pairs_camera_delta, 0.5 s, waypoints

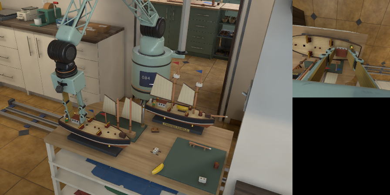R -333 87 1256, 2 81 59, -90 -24 35, 55. Base. Camera 1635, 4 -87 -49

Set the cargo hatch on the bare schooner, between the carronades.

position x=+32 y=-75 z=-36 rotation rx=-0.6 ry=+3.1 rz=+2.0
